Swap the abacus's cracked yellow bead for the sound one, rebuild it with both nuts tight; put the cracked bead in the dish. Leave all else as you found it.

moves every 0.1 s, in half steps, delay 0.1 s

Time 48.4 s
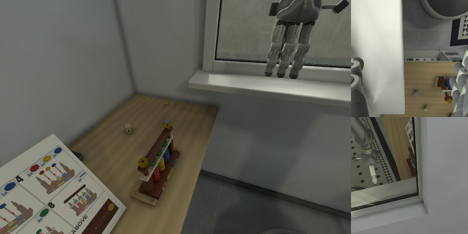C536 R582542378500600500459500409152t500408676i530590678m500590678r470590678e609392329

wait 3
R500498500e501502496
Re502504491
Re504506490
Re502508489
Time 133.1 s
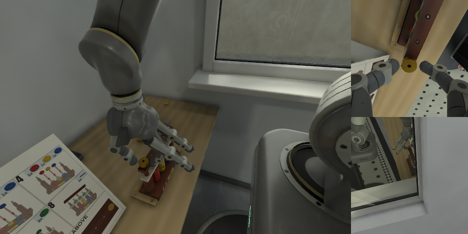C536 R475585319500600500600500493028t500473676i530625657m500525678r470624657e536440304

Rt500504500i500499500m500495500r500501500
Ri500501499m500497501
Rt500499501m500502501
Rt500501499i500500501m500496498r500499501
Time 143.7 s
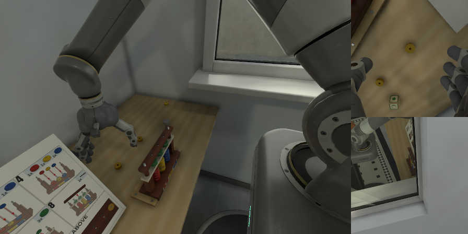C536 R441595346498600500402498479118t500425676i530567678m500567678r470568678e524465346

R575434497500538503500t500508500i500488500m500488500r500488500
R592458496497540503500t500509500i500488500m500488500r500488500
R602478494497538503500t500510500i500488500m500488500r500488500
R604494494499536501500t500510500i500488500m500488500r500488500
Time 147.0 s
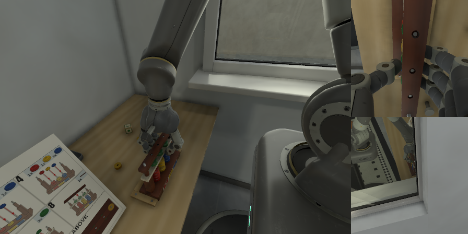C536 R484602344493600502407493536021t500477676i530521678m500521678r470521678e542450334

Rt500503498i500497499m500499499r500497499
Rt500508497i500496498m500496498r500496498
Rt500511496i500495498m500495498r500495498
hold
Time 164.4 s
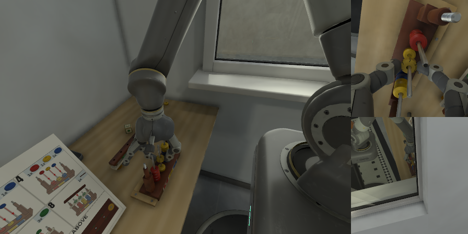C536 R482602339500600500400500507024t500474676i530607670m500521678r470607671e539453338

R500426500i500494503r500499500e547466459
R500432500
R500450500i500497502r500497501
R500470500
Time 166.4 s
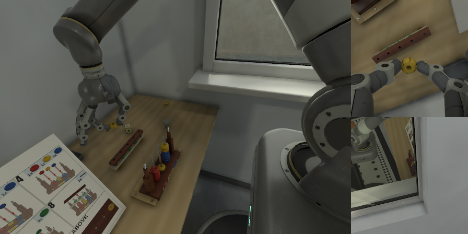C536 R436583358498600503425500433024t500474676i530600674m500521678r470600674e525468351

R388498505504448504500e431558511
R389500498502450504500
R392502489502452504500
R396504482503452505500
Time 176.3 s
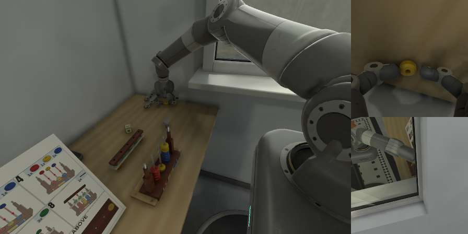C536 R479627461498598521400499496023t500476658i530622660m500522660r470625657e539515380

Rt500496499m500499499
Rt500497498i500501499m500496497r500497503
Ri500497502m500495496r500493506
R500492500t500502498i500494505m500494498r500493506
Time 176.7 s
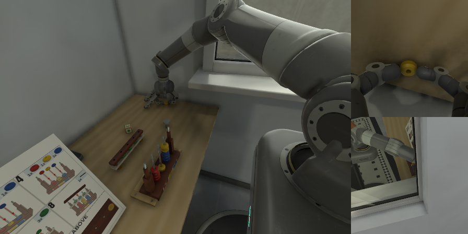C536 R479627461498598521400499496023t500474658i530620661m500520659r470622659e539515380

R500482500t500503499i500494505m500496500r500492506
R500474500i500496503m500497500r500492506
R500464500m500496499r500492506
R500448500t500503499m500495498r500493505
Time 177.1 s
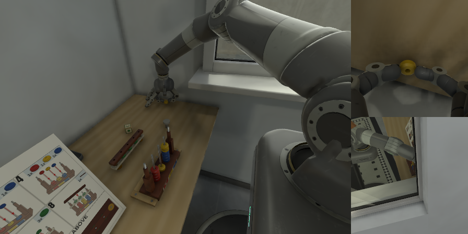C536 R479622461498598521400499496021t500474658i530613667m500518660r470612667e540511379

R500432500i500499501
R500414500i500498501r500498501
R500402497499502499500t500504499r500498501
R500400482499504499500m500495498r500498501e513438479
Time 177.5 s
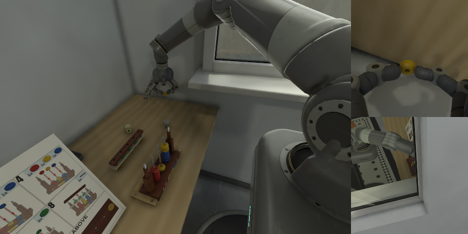C536 R479604461498598521400499496020t500474658i530610668m500518660r470607670e541500376

R499408462i500496502r500497502
R502426438500502500500i500495503r500497502
R502446413499502499500i500494503
R503466401499504499500i500494503
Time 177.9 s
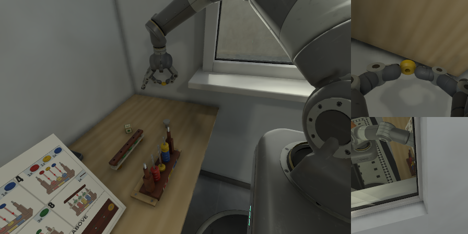C536 R480587447498598521400499498020t500475658i530605671m500518660r470604672e546482369

R501482394e522432458
R503492392499502499500i500497502m500494497e519442458
R503498392499502499500e512448457
R501500394499504499500
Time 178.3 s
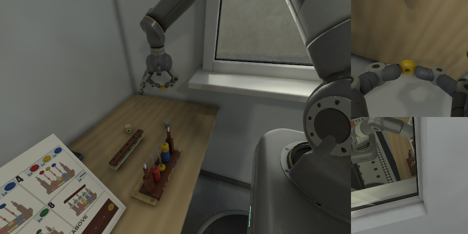C536 R480584424499598522400499500020t500475658i530601673m500518660r470604672e550468359

R501500394
R501500394497502500500
R503500392497502500500
R503500392499502499500e498464455
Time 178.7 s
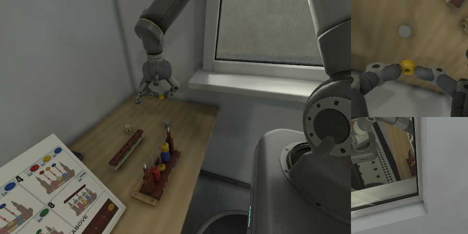C536 R481584400500598521400499502020t500475658i530600674m500518660r470604672e550457347

R501500394499502499500e496466456
R501500394499504499500e493468454
R501500394
R501500394497502500500
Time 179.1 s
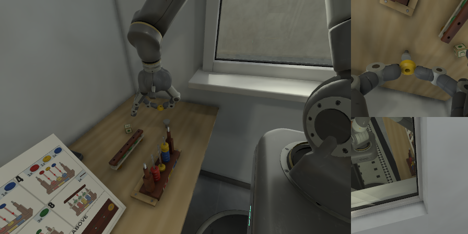C536 R481584377501598522400500505020t500475658i530600674m500518660r470604672e549450336

R501500394497502500500
R503500395499502499500
R502500399499502499500
R501502412e494486465
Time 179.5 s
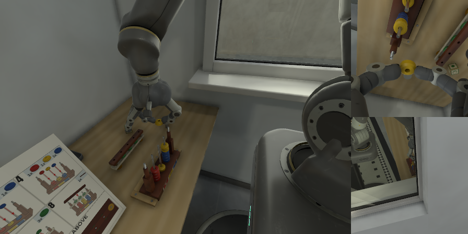C536 R482584354501598522400500506020t500475658i530600674m500518660r470604672e546444324

R502502429499502499500e497492476
R502500453e498494485
R500500470
hold
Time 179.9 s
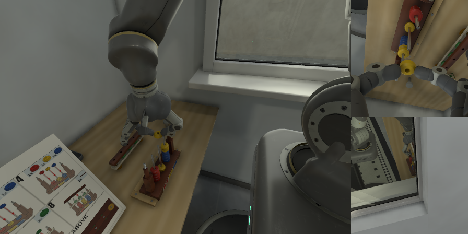C536 R482584342502598522400500507020t500475658i530600674m500518660r470604672e545442319

R500500497
hold
hold
R500510494499500501500
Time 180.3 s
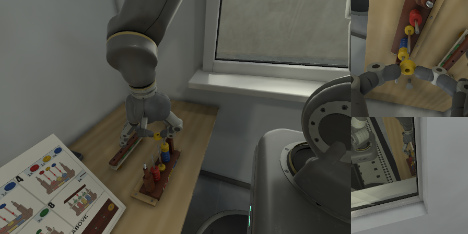C536 R482584341502598521400500507020t500475658i530600674m500518660r470604672e545442319

R498522487
R498526487
R500524492
R501520496
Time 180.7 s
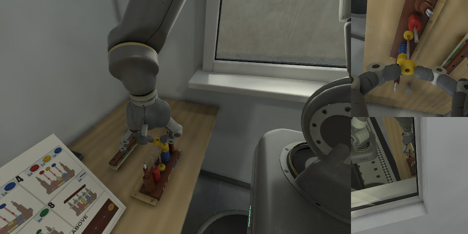C536 R482590339501598521400500507020t500475658i530600674m500518660r470604672e542444323

R501518499
R500528500494500500500
R500542503490500499500
R499564504485500502500
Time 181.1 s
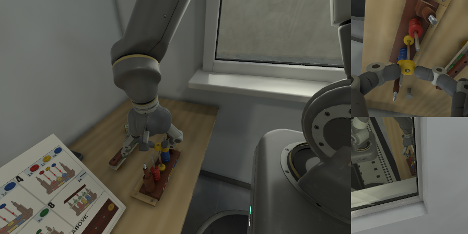C536 R482596339502599517400501507020t500475658i530600674m500518660r470604672e538448329

R500578503479500503500
R500578503479500503500e482562586
R500568503482500502500e488558573
R501550501490500502500e488542546
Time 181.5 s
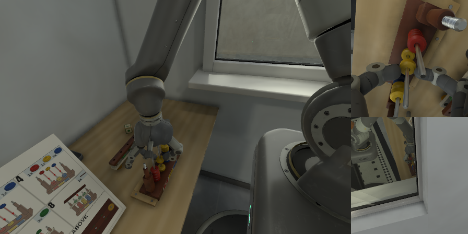C536 R482613339501600502400500507020t500475658i530600674m500518660r470604672e534461347

R500530500
R501512499500500500500
hold
hold
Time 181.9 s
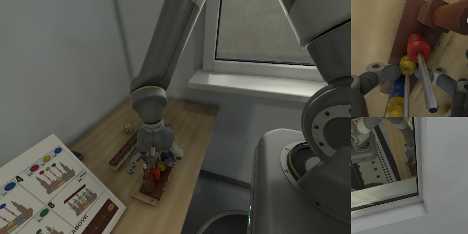C536 R482617339500600500400500507020t500475658i530600674m500518660r470604672e532464349

hold
hold
Rt500502499m500495498
Rt500501500m500498500
Rt500499500m500501500
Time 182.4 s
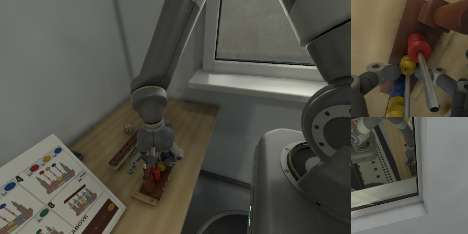C536 R482617339500600500400500507020t500475658i530600674m500518660r470604672e532464349

Rt500498500m500503500
Rt500496500m500504500
Rt500491500i500510494m500511500r500509494
Rt500494499i500516490r500513491
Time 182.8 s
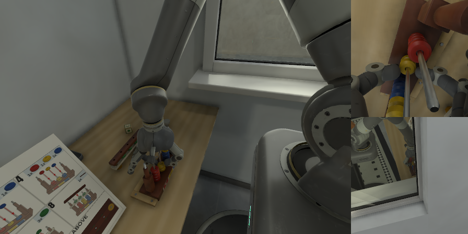C536 R482617339500600500400500507026t500472658i530601674m500521660r470604672e532464349

Ri500516489m500507500r500514490
Ri500514490r500512491
Rt500501500i500509492r500508493
Ri500506495r500505495
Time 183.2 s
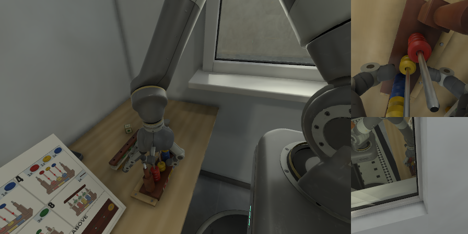C536 R482617339500600500400500507039t500467657i530621660m500529660r470622659e532464349

Rr500502498
R500498500r500503497
R500490500r500503497
R500476500r500503497
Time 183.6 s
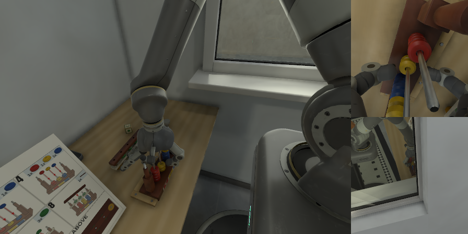C536 R482616339500600500400500507038t500468658i530624657m500530660r470620661e533463349

R500454500r500503497
R500432500r500503497
R500414500i500501499r500503497
R500404500r500503497e566456457
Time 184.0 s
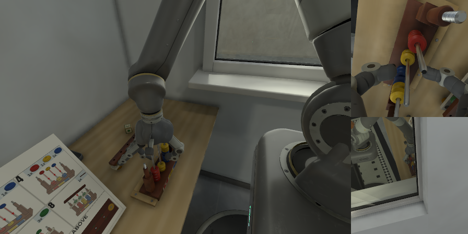C536 R482605339500600501400500507038t500468658i530624657m500530660r470617664e542455342

R500410500r500504496
R500424500
R497446500r500506495
R497468500
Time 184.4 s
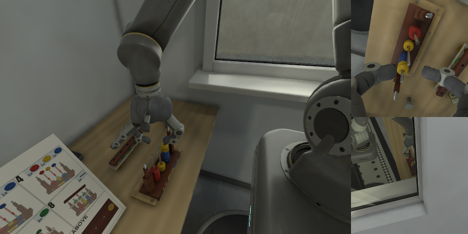C536 R482586339500600501400500507038t500468658i530625656m500530660r470615665e552447332

R499486501
Rr500505496
Rr500505496
R500500500r500505496
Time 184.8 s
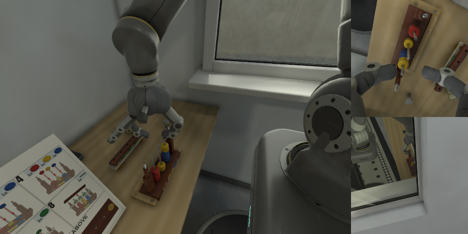C536 R482583339500600500400500507038t500468658i530625656m500530660r470620662e553447331

Rt500499501m500501501r500504496
Rt500493508m500508507
Rt500477517m500526517
Rt500456519m500546518
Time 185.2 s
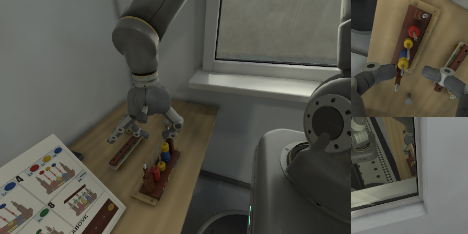C536 R482583339500600500400500507048t500464663i530625656m500535665r470624658e553447331

Rt500450511m500549509
Rt500466503
Rt500480497m500515498
Rt500492497
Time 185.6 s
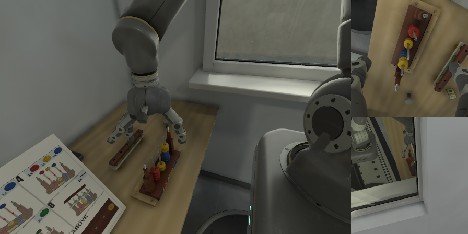C536 R482583339500600500400500507152t500412678i530625656m500589678r470624657e553447331

hold
Rt500502499m500496500
R503504505t500511499m500488500
R505508512t500511500m500488500
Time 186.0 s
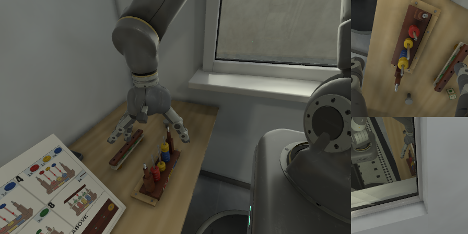C536 R482584340500600500400500507148t500413676i530625656m500585679r470624657e553447332

R507510517t500510499m500489499
R510512519t500508500m500489500
R513516525t500507500m500489500
R513520530t500506500m500488500
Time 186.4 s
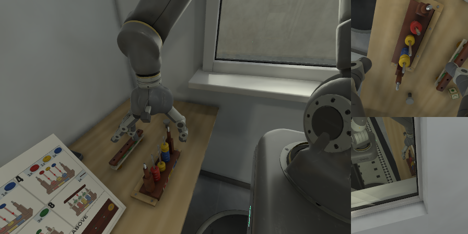C536 R484587344500600500400500507122t500425676i530625656m500570678r470624657e554448335

R511524526t500506500m500489500
R507528517t500507500m500488500
R505532510t500508499m500488500
R505534507t500509499m500488500
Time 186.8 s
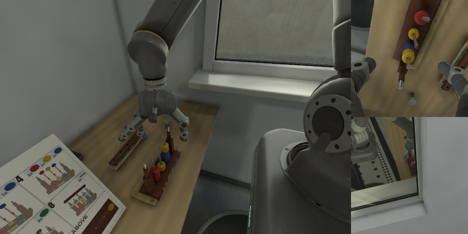C536 R486593348500600500400500507100t500432676i530625656m500555678r470624657e552451340

R503536503t500509500m500488500e489520528
R500538500t500509500m500488500e486520528
R500536500t500509500m500488500e481516521
R500528500t500510500m500488500e482512514
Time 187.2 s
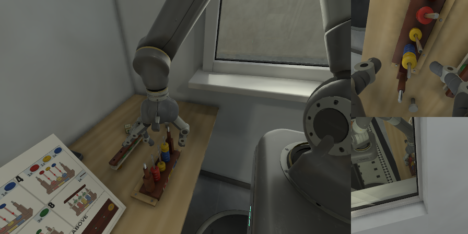C536 R486600349500600500400500507078t500441676i530625656m500542678r470624657e549456345

R500520500t500510500m500495500e488510511
R500516500t500511500m500495500e491508508
Rt500512500e495504503
R500502500t500512500
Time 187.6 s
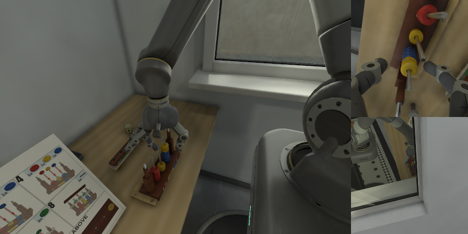C536 R486605349500600500400500507058t500453676i530625656m500534678r470624657e547458347

Rt500512500
R500500500t500502499i500498502m500495499r500499501
Rt500503500i500500501m500495500r500501500
Rt500510500m500488500
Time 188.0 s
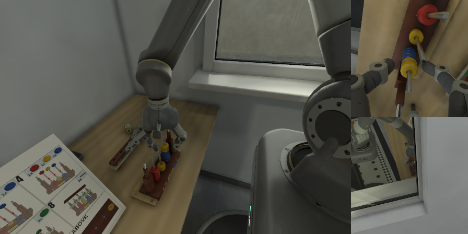C536 R486605349500600500400500507044t500462676i530624657m500530678r470624657e547458347

Rt500512500m500490500
Rt500512500m500495500
Rt500501499m500498499
Rt500501499i500499501m500494498r500499501
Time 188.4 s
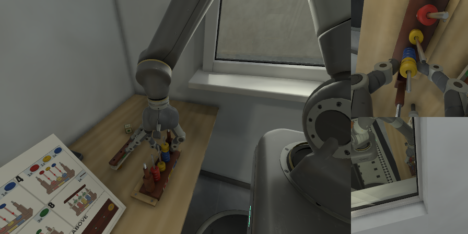C536 R486605349500600500400500507026t500473676i530623658m500522678r470623658e547458347

R500498500i500495504m500492497r500495504
R500490500t500503499i500492507m500492498r500492506
R500480500t500504499i500492506r500492506
R500464500i500492506r500492506
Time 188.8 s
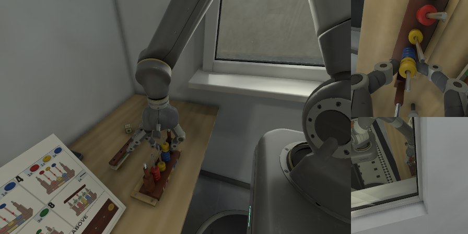C536 R486603349500600500400500507024t500472675i530617663m500520678r470617664e548456346

R500448500i500493505r500492505
R500440500i500493504r500492505
R500440500i500495503r500493504
R500454500i500496503r500493504
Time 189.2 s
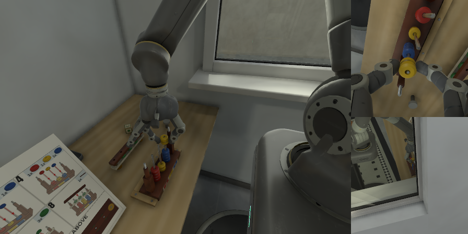C536 R486592349500600501400500507024t500472675i530608670m500519678r470607670e554450338

R500472500i500495503r500494503
R500488500i500497502
Ri500500499
Ri500499500
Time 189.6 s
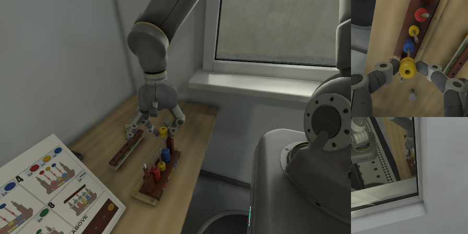C536 R486586349500600500400500507024t500472675i530604672m500519678r470601673e556448335

hold
R500500497i500496502
R495500488
R489500474
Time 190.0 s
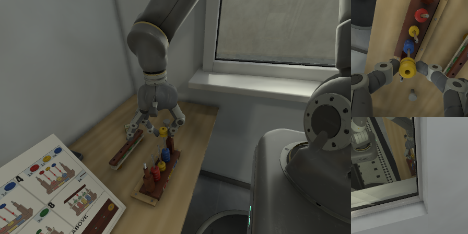C536 R486586348500600500400500507024t500472675i530601673m500519678r470600673e555448335

R484500461e489498498
R481502456e486500498
R487508470e484502499
R494514486499500501500
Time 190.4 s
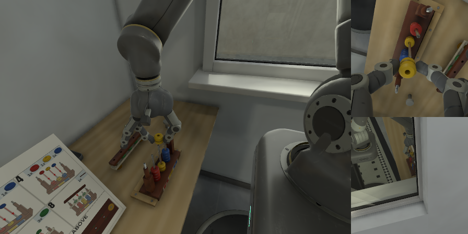C536 R482587340501600501400500507024t500472675i530600674m500519678r470600673e552448334

R498518496
R503520500
R500524500
R500530500
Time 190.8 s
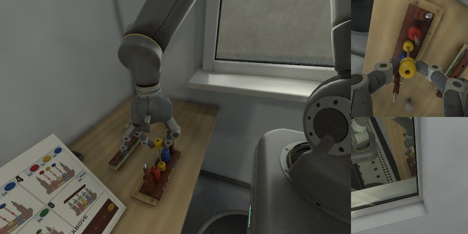C536 R482592339500600500400500507024t500472675i530600674m500519678r470600673e549450337

R500544500
R500556500
R500566500
R500566500
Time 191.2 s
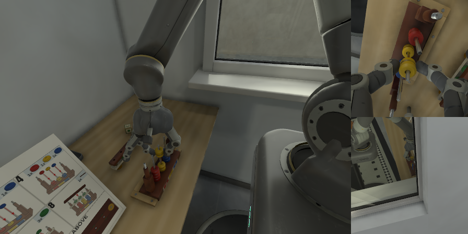C536 R482604339500600500400500507024t500472675i530600674m500519678r470600673e542456343

R500552500e465528525
R500530500e480518517
R501512499
hold
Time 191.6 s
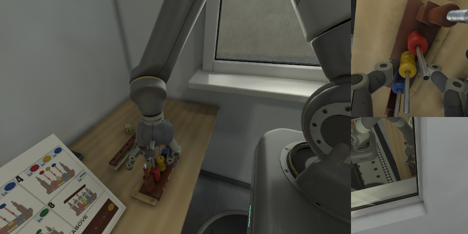C536 R482612339500600500400500507024t500472675i530600674m500519678r470600673e536460347

R500500500
hold
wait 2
R500498500t500502499m500497499
R500496500t500501500m500499500
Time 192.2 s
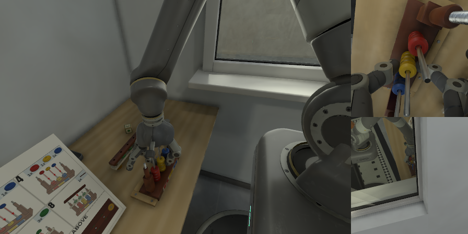C536 R482612339500600500400500507024t500472675i530600674m500519678r470600673e536460347

Rt500498500m500502500
R500496500t500497500m500503500
R500488500t500496500m500504500
R500472500t500494500i500507496m500509500r500507496
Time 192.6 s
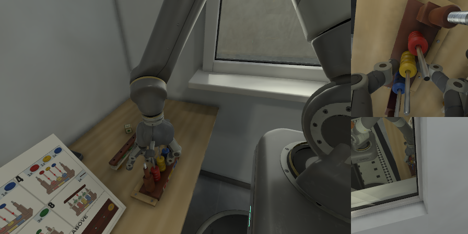C536 R482611339500600500400500507029t500470676i530600674m500522678r470600673e537459347

R500444500t500496500i500515491m500509500r500514492
R501416501t500498500i500516490r500515490
R501404501i500515489r500514490
R500410500i500510492r500511492e555462450
